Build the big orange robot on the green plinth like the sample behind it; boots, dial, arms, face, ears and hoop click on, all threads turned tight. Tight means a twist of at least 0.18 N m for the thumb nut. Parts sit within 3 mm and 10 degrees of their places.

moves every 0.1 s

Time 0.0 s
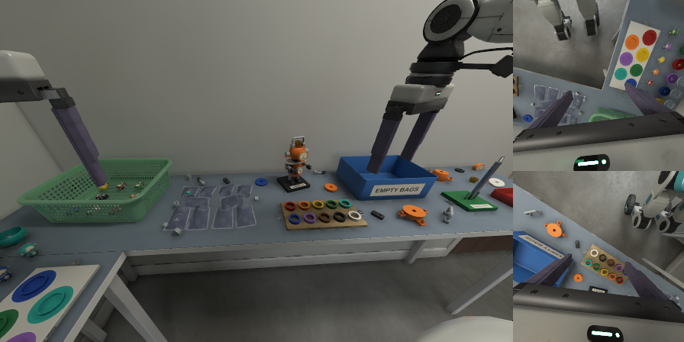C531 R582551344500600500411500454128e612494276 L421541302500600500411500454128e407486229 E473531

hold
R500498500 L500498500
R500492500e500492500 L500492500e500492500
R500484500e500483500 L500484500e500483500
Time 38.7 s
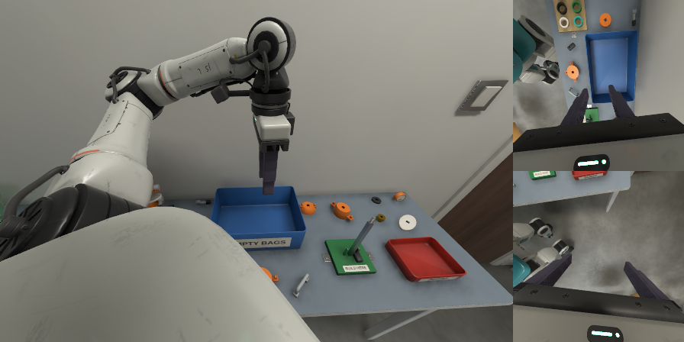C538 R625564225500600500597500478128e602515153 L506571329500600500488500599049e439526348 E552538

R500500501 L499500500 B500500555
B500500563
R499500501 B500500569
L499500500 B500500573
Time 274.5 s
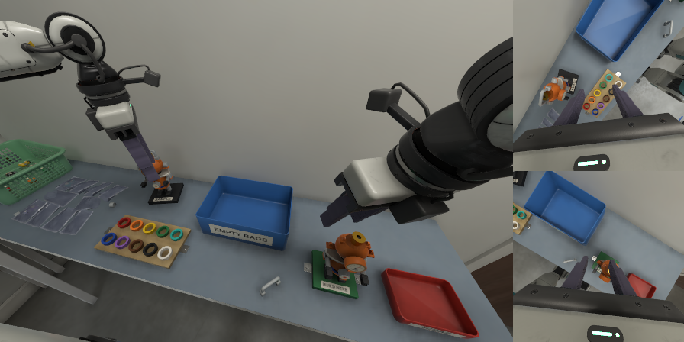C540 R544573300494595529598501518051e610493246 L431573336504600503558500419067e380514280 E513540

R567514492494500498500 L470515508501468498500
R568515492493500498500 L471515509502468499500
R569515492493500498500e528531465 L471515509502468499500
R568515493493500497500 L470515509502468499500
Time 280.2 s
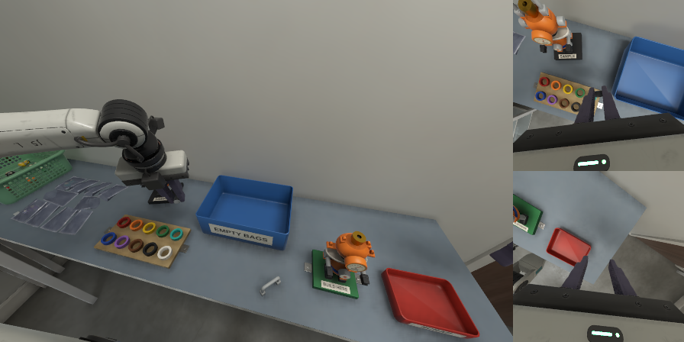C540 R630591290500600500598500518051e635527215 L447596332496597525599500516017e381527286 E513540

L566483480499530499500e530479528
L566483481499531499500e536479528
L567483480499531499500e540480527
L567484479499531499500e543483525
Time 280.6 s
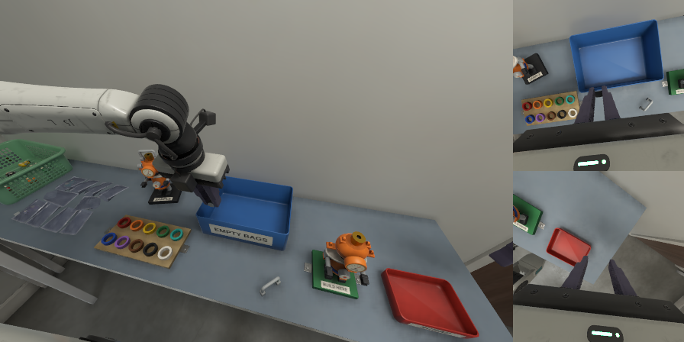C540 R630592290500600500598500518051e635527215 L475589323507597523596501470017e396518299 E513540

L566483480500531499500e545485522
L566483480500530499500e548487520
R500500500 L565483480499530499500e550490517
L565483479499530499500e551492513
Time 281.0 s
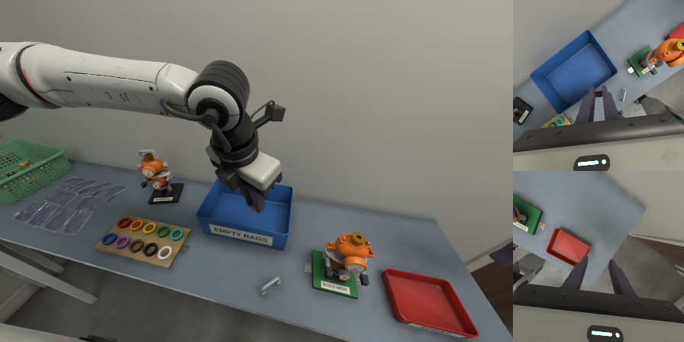C540 R630592290500600500598500518051e635527215 L504581315516597517572500431017e418512308 E513540

L565482479500530499500
L565482479500531499500
L564484479500531499500
L564487479500531499500
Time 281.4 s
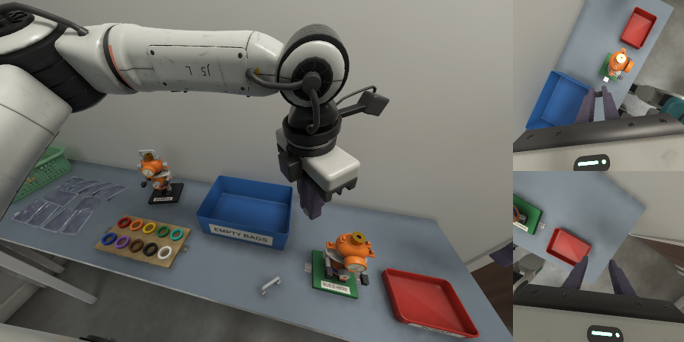C540 R630592290500600500598500518051e635527215 L532574305522597508533500406017e443510311 E513540

L565494479500531499500
L563504479500530499500
L554522483500525498500
L542537488500520498500
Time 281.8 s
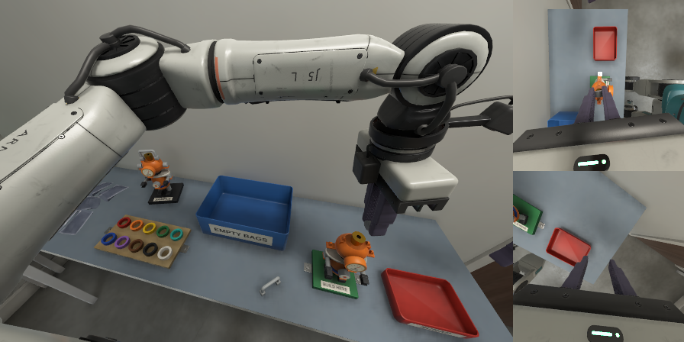C540 R630592290500600500598500518051e635527215 L558576296523597497490499400017e468516308 E513540

L525540494501512499500
L510533499501504499500
L502519500
L499507501500500500500
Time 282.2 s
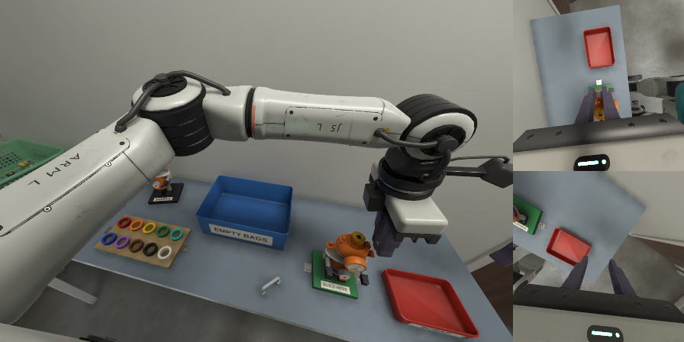C540 R630592290500600500598500518051e635527215 L565589294524597494479499402017e474524307 E513540

hold
hold
L500503501500499500500
L500506502
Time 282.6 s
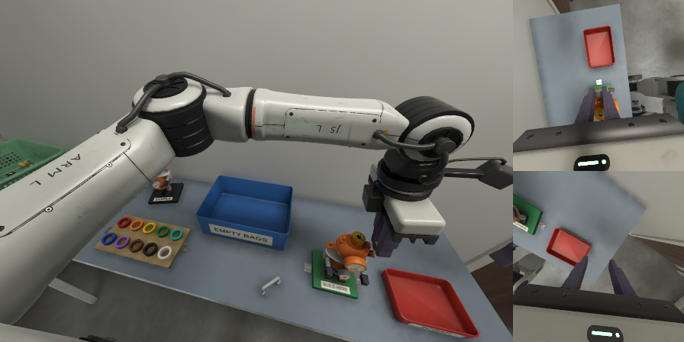C540 R630592290500600500598500518051e635527215 L565590294524597494479499402017e475525307 E513540

L500508501500499500500
L500507501
L500507500
L500507500
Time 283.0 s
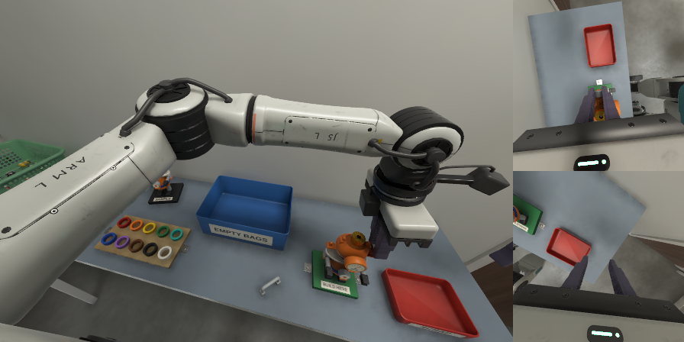C540 R630592290500600500598500518051e635527215 L565593295524597495480499402017e475526307 E513540

L500507500
L500507500
hold
L500502500
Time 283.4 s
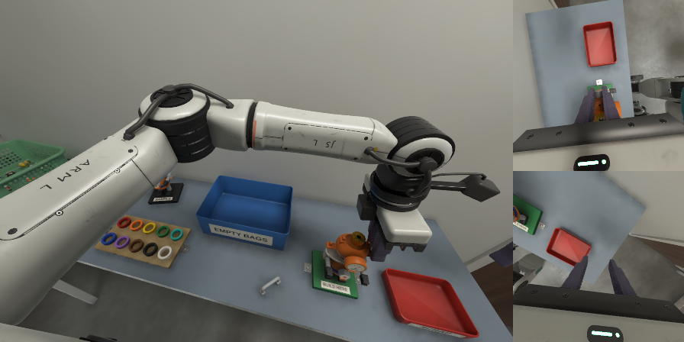C540 R630592290500600500598500518051e635527215 L565596295524597495480499402017e475527307 E513540

hold
hold
L500504500
L500507500
L500508500
L500508500
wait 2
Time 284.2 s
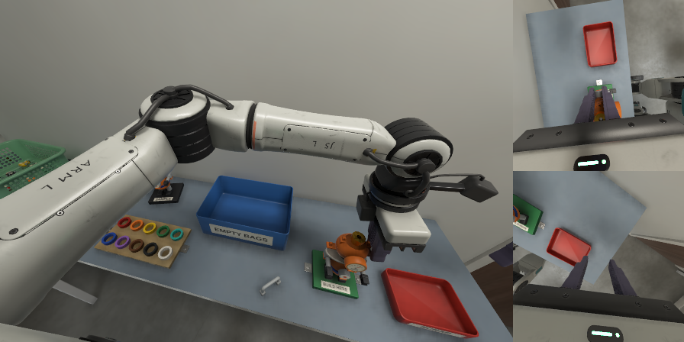C540 R630592290500600500598500518051e635527216 L566596295524597495480500402017e475528308 E513540

L500504500
L500501500
hold
hold
L500501500500500500512
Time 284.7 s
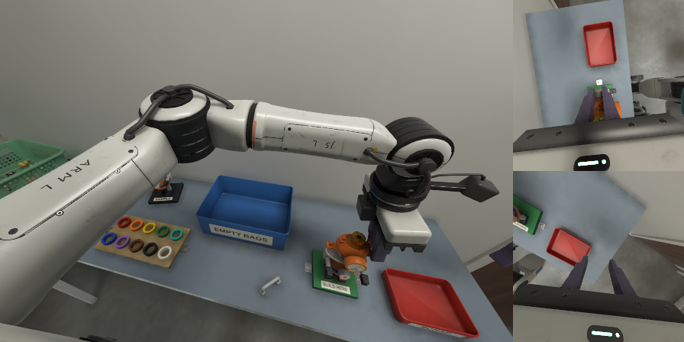C540 R630592290500600500598500518051e635527215 L565596295524597495480500402017e475528308 E513540

hold
hold
hold
L500497500
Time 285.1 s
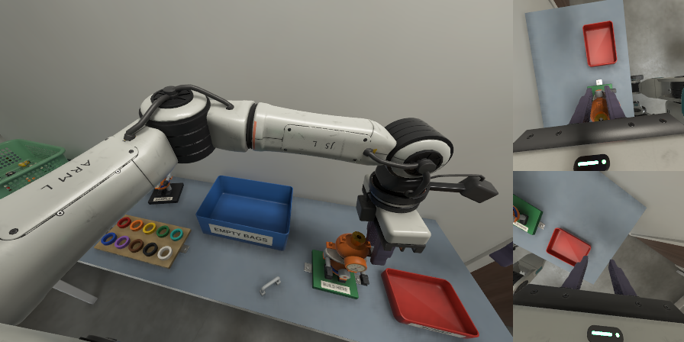C540 R630592290500600500598500518051e635527215 L565596295524597495480499402029e475528308 E513540

L500486500
L500474500
L500469500
L500472501
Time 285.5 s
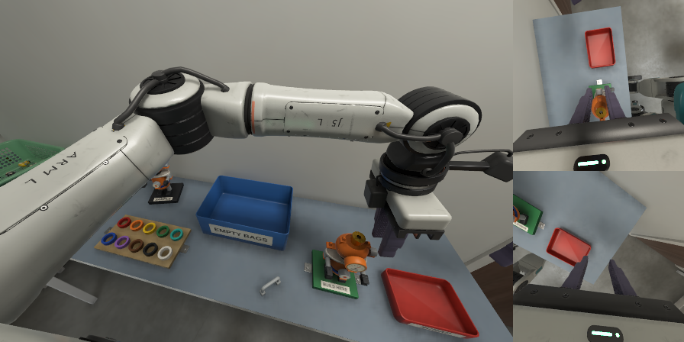C540 R630592290500600500598500518051e635527215 L565585295524597495480499402029e474523307 E513540

L500483500
hold
hold
hold
B500500498
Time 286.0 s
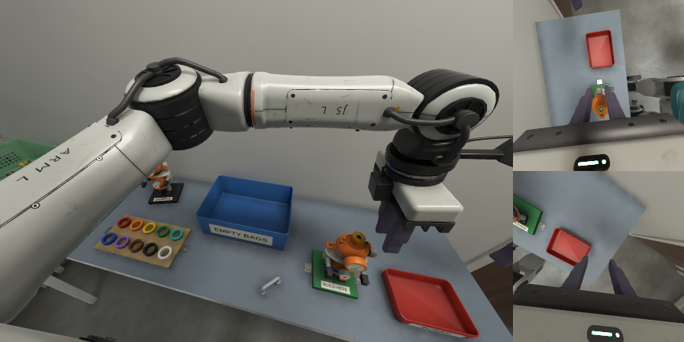C540 R630592290500600500598500518051e635527215 L565583295524597495480499402029e474521306 E513540

B500500493
B500500485
B500500476
R501500499 B500500467
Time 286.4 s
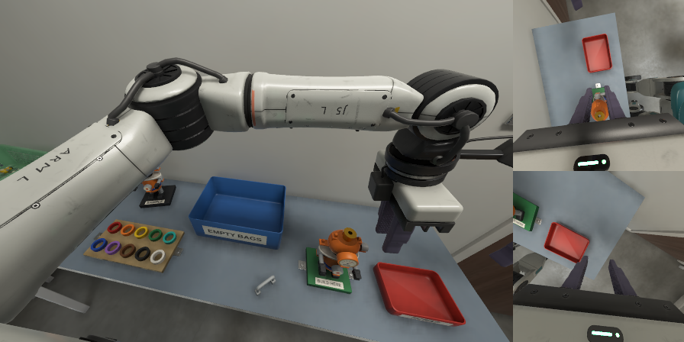C540 R630592290500600500598500518051e635527217 L565583295524597495480499402029e473521306 E513540

B500500460
R500500499500501500500 L501500499 B500500453
B500500447
B500500441
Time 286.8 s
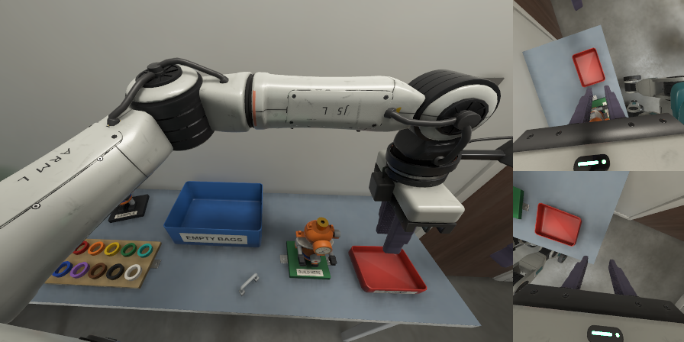C540 R630592290500600500598500517051e635527218 L565583294524597495480499402029e473521306 E513540

R501500500 B500500435
B500500430
R500500499 B500500426
R500500499 B500500423
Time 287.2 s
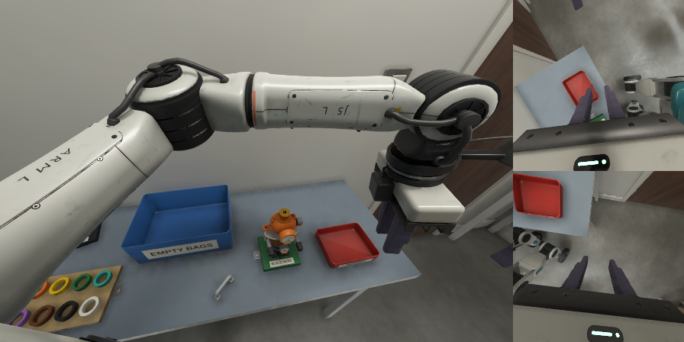C540 R630592290500600500598500517051e635527219 L565583294524597495480499402029e472521305 E513540

B500500420
B500500418
B500500418
B500500418
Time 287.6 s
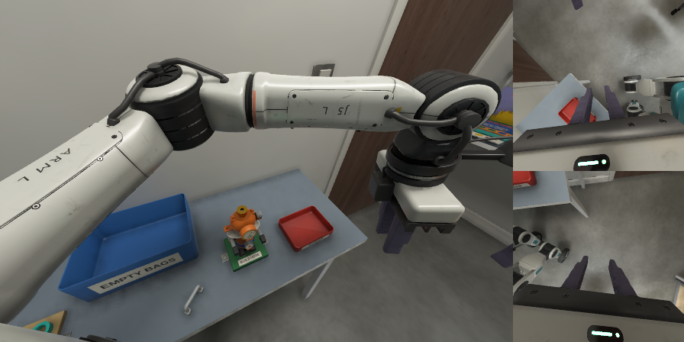C540 R630592290499600500598501517051e635527219 L565583294524597495480499402029e472521305 E513540

B500500419
B500500420
B500500423
B500500426
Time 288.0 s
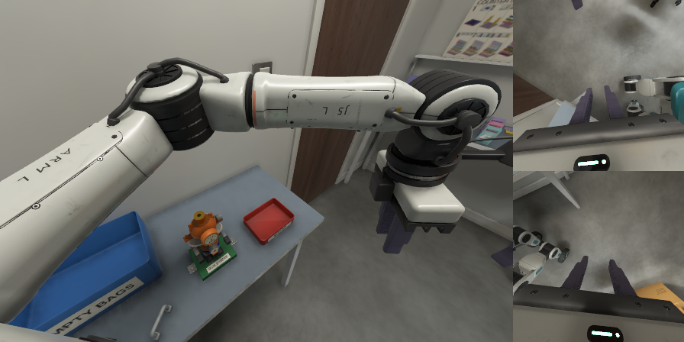C540 R630592290499600500598501517051e635527219 L565583294524597495480499402029e472521305 E513540

B500500430
B500500435
B500500441
B500500447
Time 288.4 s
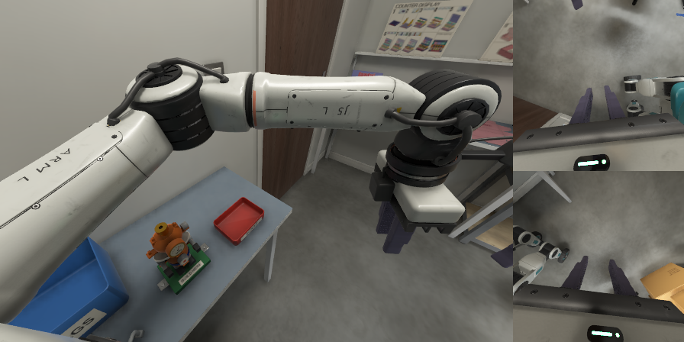C540 R630592290499600500598501517051e635527218 L565583294524597495480499402029e473521306 E513540

B500500454
R499500501 B500500461
B500500468
B500500476
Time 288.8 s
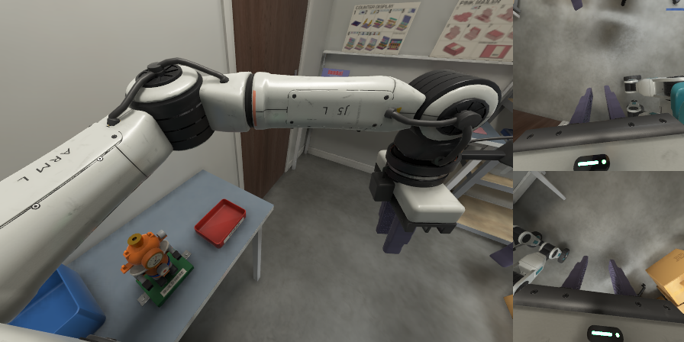C540 R630592290499600500598500517051e635527216 L565583294524597495480499402029e474521306 E513540

B500500484
R499500501 L499500501 B500500492
B495500498
R500500501 B484500501
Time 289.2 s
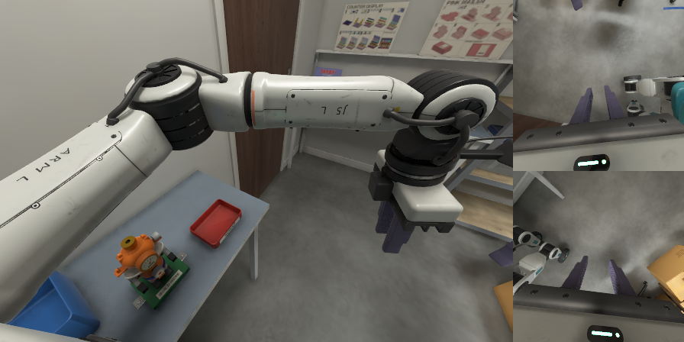C541 R630592290500600500598501517051e635527215 L565583294524597494480499402029e475521306 E513540

B470500500
B457500499
B447500499
B442500500
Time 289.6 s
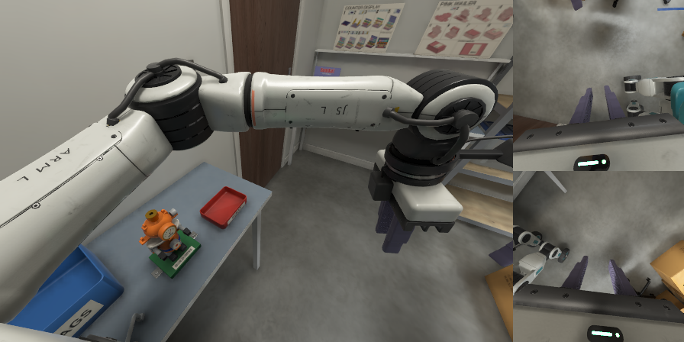C540 R630592290500600500598501517051e636527219 L565583295524597494480499402029e475521309 E513540

B440500500
B442500499
B447500499
B456500499
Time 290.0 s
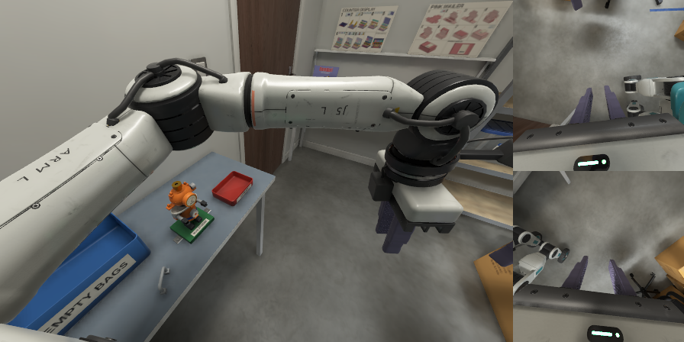C540 R630592290500600500598500517051e636527218 L565583295524597495480500402029e475521309 E513540

B467500500
B481500500
B494500501
B501500506
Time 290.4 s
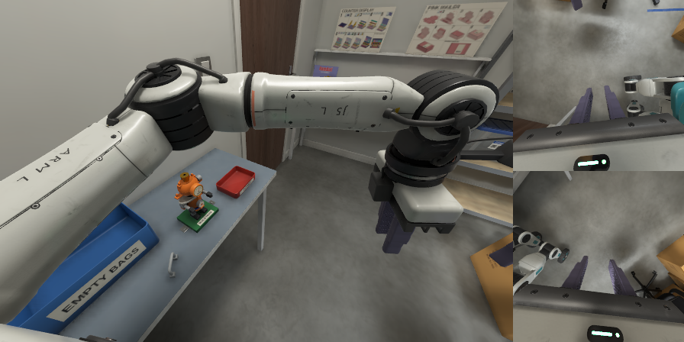C540 R630592290500600500598500517051e635527215 L565583295524597495480500402029e475521306 E513540

B502500514
B501500522
B500500530
R499500501500499500500 L499500501 B499500538
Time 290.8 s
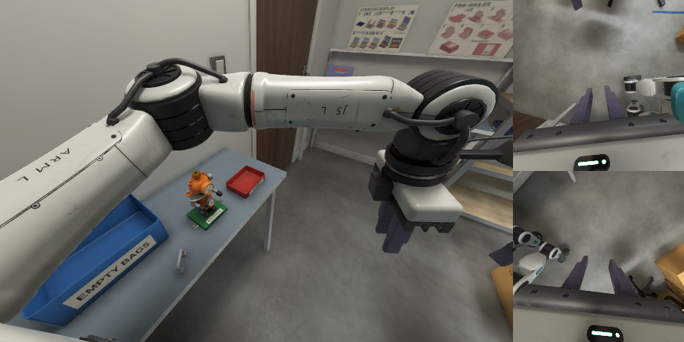C540 R630592290500600500598500517051e635527214 L565583295524597495480499402029e476521307 E513540

L499500501 B499500546
B499500552
B500500558
B500500564
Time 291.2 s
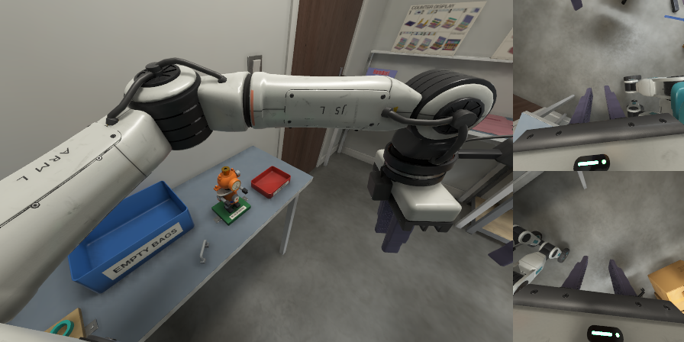C540 R630592291499600500598501518051e635527212 L565583295524597495480499402029e476521307 E513540

R500500501 B500500569
B500500573
B500500577
B500500579
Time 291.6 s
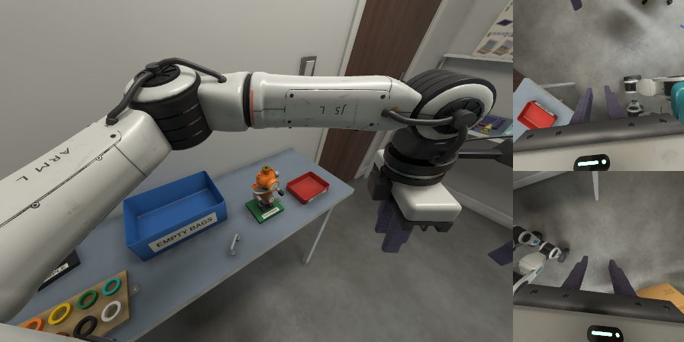C540 R630592291499600500598501518051e635527212 L565583295524597495480499402029e477521307 E513540

L499500501 B500500581
B500500582
R499500500 B500500583
B500500582
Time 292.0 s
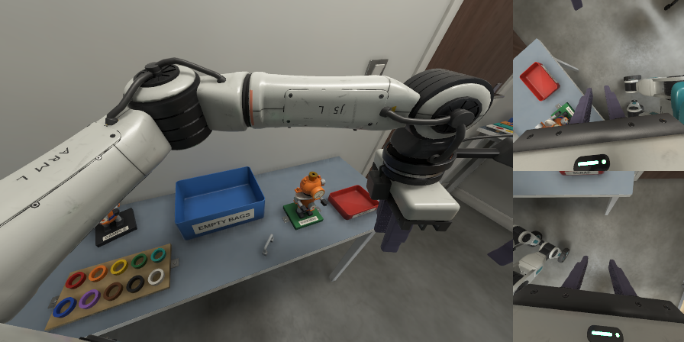C540 R630592291499600500598501518051e635527212 L565583295524597495480499402029e477521307 E513540

B500500580
B500500578
B500500575
B500500571
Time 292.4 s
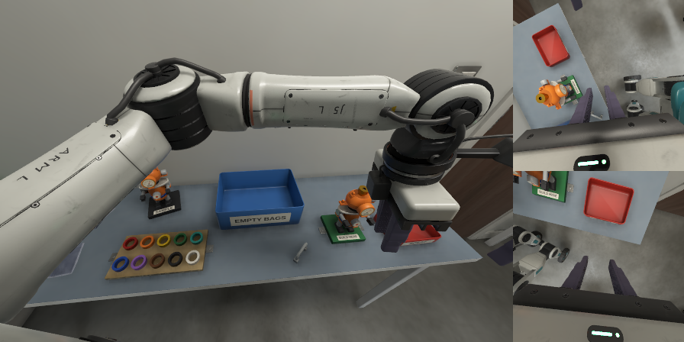C540 R630592291500600500598501518051e635527212 L565583295524597494480499402029e476521307 E513540

B500500566
L501500499 B500500561
B500500555
R501500499 B500500549
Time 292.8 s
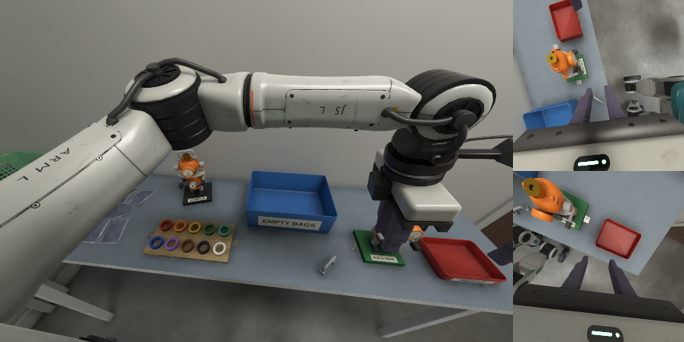C540 R630592291500600500598500518051e635527213 L565583295524597494480499402029e476521307 E513540

B500500541
B500500534
B500500526
B500500518
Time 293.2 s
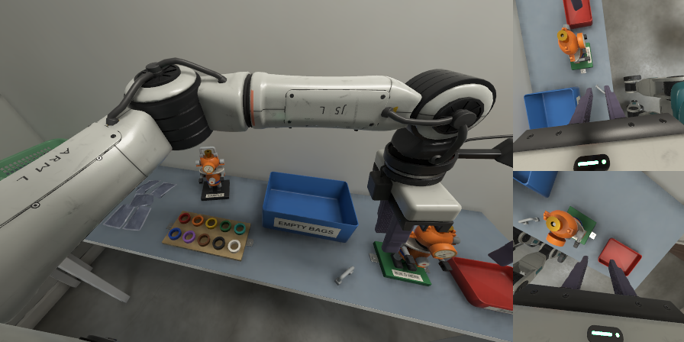C540 R630592291500600500598500518051e635527215 L565583295524597495480499402029e475521306 E513540

R501500499 B500500510
L501500499
hold
hold
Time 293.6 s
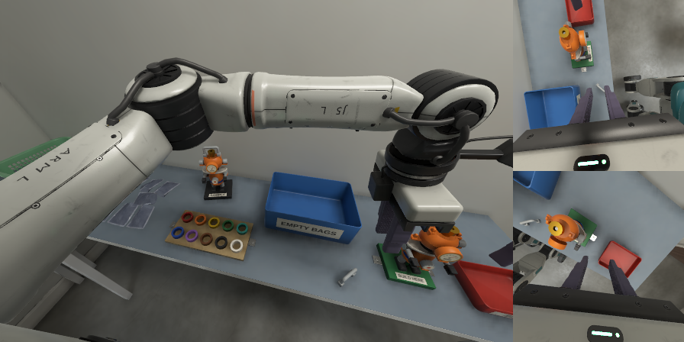C540 R630592290500600500598500518051e635527216 L565583295524597495480499402029e474521306 E513540

hold
L492493502500499500500
L482488504500497500500
L464493509500494500500
